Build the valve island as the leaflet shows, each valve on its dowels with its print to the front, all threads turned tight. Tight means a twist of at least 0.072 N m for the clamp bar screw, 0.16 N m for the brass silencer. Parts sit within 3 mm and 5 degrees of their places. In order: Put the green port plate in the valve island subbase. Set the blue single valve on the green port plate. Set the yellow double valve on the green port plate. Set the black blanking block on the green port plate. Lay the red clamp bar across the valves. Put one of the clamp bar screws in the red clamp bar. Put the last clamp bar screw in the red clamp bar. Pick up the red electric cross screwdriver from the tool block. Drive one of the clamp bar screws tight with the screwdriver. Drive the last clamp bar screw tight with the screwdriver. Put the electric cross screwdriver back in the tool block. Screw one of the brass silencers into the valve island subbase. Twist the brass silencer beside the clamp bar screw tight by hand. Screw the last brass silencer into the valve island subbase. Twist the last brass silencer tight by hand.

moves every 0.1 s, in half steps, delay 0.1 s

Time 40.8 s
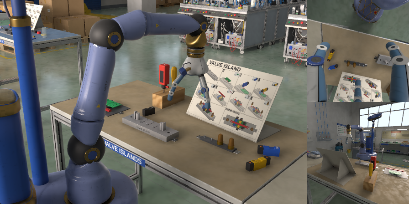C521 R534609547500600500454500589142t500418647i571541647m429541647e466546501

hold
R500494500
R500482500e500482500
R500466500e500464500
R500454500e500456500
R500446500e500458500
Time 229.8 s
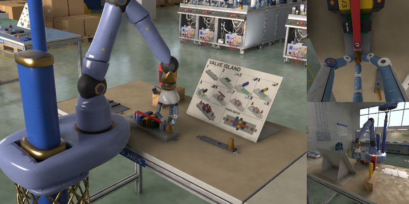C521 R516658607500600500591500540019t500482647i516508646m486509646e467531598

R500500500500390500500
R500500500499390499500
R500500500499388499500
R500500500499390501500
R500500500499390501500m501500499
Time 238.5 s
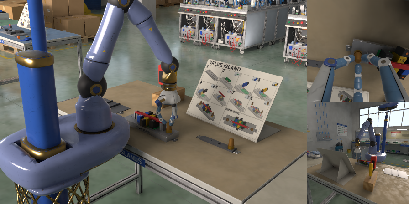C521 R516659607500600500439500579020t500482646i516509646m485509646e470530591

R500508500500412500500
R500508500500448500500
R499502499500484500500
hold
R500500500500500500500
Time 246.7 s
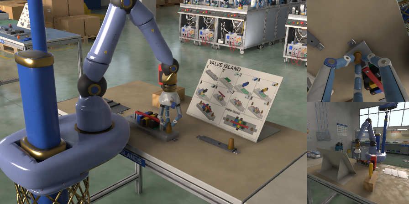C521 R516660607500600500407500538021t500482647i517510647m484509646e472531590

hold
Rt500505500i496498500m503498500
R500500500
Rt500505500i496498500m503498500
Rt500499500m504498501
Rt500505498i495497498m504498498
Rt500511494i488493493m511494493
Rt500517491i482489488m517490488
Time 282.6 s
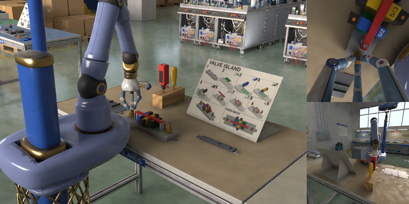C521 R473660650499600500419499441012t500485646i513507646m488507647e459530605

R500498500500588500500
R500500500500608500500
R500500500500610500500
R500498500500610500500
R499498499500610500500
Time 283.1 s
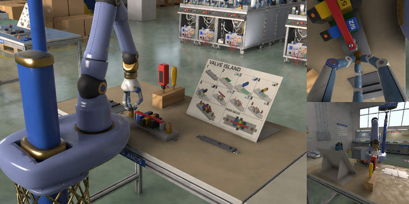C521 R473660650500600500405500532012t500485646i513507646m488507647e455530606

R499500499500612500500
R499500499500612500500e480500509
R499498499501610501500
R497498500501610501500
R497500500499610501500
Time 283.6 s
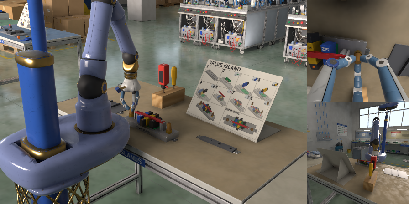C521 R473660650500600500482499598013t500485646i513507646m488507647e451530608

R497498500499610501500
R497498500500608500500
R497500500501610501500e479500510
R497498500501610501500
R499498501500610500500
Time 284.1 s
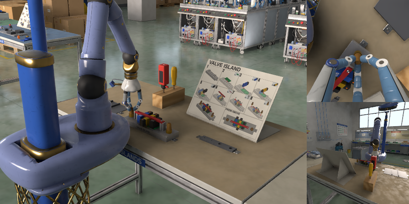C521 R473660650500600500577500564013t500486646i512508646m488507647e446530611

R499500501499610501500
R497500503500610500500
R497498503500610500500
R499498501501610501500t500513493m519487487
R499500501501610501500
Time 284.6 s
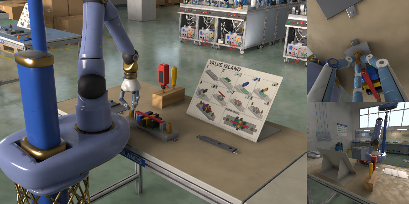C521 R473660650500600500594500465013t500486646i512508646m488507647e441531613

R499500501500610500500
R499500501499610501500e468508516
R499500501499602501500
R499500501500562500500
R499498501500522500500i482489488
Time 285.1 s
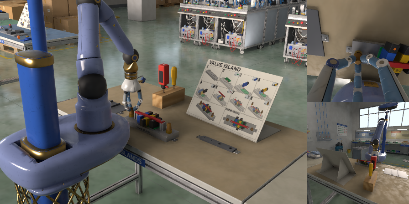C521 R473660650499600500531500405012t500486646i513508646m488507647e435533617

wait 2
Rt500510495i486491491m514490491
Rt500503499i495497498m505496498
Rt500499500i501500500m499500500
R499500501t500499500i501500500m499501500
Rt500498499i501501499m498501499
hold
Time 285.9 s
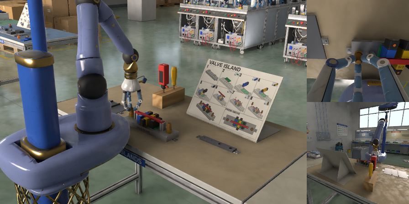C521 R473660650499600500529500404017t500485646i515509647m487509647e435533617

Rt500499500
hold
R500498500500496500500i500499500
R500494500500480500500
R500492500500460500500
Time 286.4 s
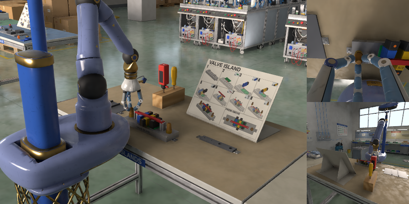C521 R473659650499600500535500406019t500483646i516510646m486509646e435533616

R500494500501430499500
R500498500501404499500
R501498499500394500500t500499500m498501500
R501498499500394500500
R500500500501392499500
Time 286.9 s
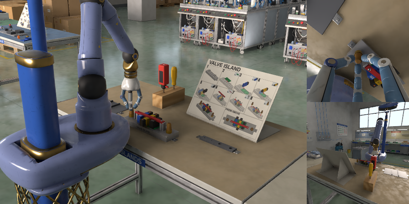C521 R473659650500600500594500466020t500483646i516509646m484509646e441531612

R500500500501392499500
R500498500500394500500t500499500
R500498500500392500500
R500498500500392500500m500499500
R500500500500392500500
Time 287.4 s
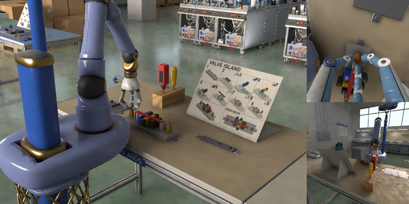C521 R473659650500600500577500564021t500482646i516509646m484510646e446530609

R500500500500392500500
R501500499500394500500
R501498499500392500500
R500498500500392500500
R500500500501392499500
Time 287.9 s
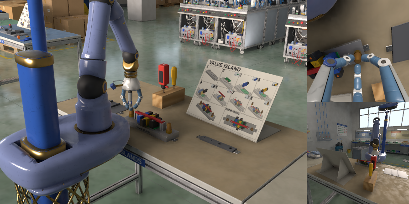C521 R473658650499600500495500600021t500482646i516509646m484509646e450530608

R500500500501392499500
R500498500499392499500
R500500500499392499500
R500500500500394500500
R501500499500392500500
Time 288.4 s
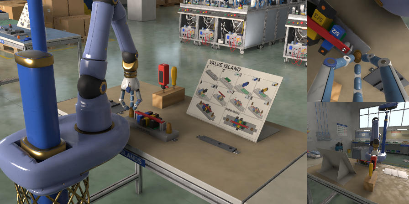C521 R473659650500600500407500537021t500482646i516509646m484509646e454530605

R501498499500392500500e506500497
R500500500500394500500
R499506501500400500500
R500510500500412500500
R501506499500448500500
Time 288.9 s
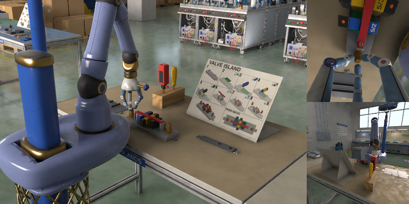C521 R473660650499600500416499445021t500482646i516509646m484509646e457530605

R501502499501482499500
hold
hold
Rt500501500i498499500m502499500
Rt500504500i497498500m504498500
Ri497498500
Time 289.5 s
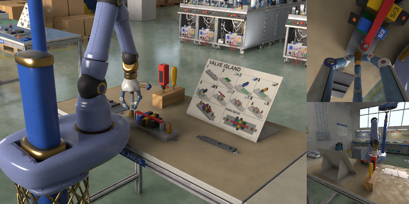C521 R473660650500600500421500439019t500482646i515509646m484509646e458530605

Rt500504500i496498500m504498500
Rt500501499i497498498m503499498
Rt500507496i490494494m510494494
Rt500512493i484491489m517491489
Rt500514493i482490489m518490489
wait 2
R500498500500508500500
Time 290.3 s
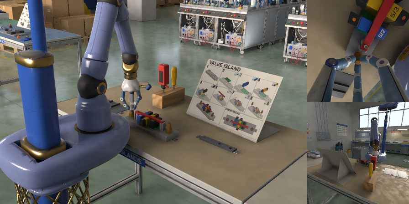C521 R473660650500600500421500439013t500486645i513507645m488507645e458530605

R500498500500546500500
R500498500500588500500
R500498500500606500500
R500498500501610501500
R500498500501612501500
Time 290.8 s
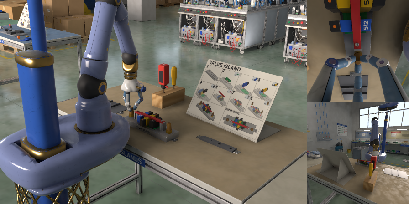C521 R473660650500600500400500500013t500486645i513507645m488507645e455530606

R500498500499612501500
R499498501499610501500
R497498500500610500500
R499498499500610500500e480500509
R497498500501610501500
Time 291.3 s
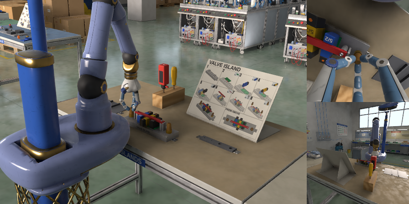C521 R473660650500600500451500587013t500485646i513506645m488507646e451530609

R497498500501610501500
R499498501500610500500
R499498501499610501500
R497498500500610503500
R497498500500612500500e477502509
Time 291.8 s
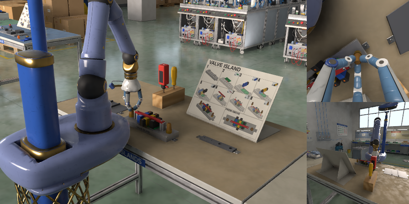C521 R473660650499600500552501585013t500485646i512506645m488507646e447530611

R497498500500610500500i483492490m516489489
R497500500500610500500
R499500501500610500500
R499498501500610500500
R497500500500610500500e472506512
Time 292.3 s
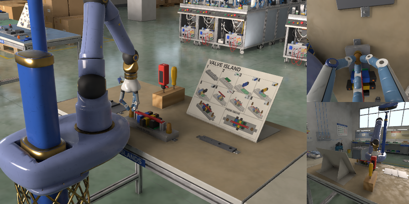C521 R473660650500600500600500496013t500486645i512507646m487507646e441531614

R497500500500610500500
R497500500500610500500
R497500500500610503500
R497500500499602501500
R497500500500564500500
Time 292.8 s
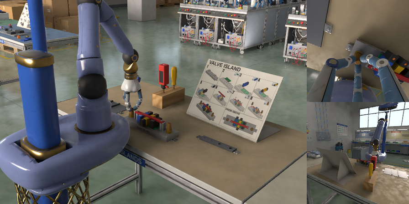C521 R473660650499600500546500411012t500486645i513508646m488507646e434534618

hold
R497498500500502500500
hold
hold
R500500500500500500500
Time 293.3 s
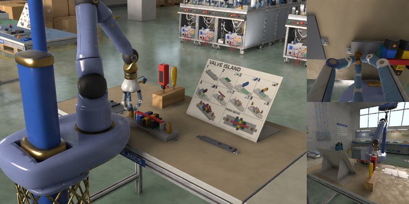C521 R473660650500600500529500404013t500486645i513508646m488507645e433534618

hold
hold
hold
R500500500500500500500
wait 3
Rt500511494m515489490
Rt500505498i491496496m507494496
Rt500499500i500500501m500500501
R499496501500486500500i501501500m499501500
R497492500500466500500t500499500
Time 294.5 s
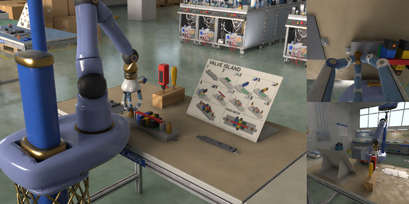C521 R473660650500600500530500405015t500485646i514508647m487508646e433534617

R497494500500440500500i500500499m500500499
R500496500500412500500
R501498501500396500500
R500500500500394500500i499498499
R500498500500394500500i499499500
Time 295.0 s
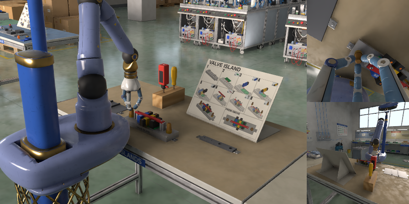C521 R473659650500600500587500450017t500484646i515509646m486508646e439531613

R501498499500392500500
R500500500500392500500
R500500500500392500500
R500498500500392500500
R500498500500394500500
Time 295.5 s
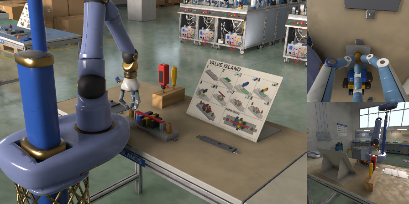C521 R473659650500600500587500549016t500484646i514508646m485508646e445530610

R500500500500394500500
R500500500500392500500m502500500
R500500500500392500500m502500499
R500500500500392500500
R501500501500392500500
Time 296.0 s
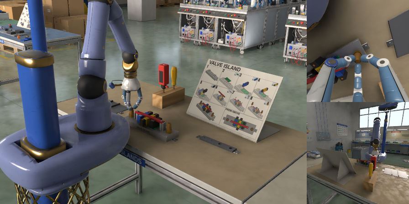C521 R473659650500600500503500600016t500484646i514508646m486508646e450530608

R501498501500392500500
R500498500500394500500e507500496
R500500500500394500500m499500501
R500500500500392500500
R501500499501392499500t500501499
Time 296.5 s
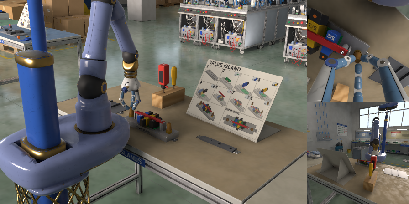C521 R473659650499600500416500554016t500484646i514508646m487509645e453530607

R501500499501392499500
R500498500500392500500
R500502500500398500500
R500508500500404500500t500499501i501500500
R500508500500432500500m499500500
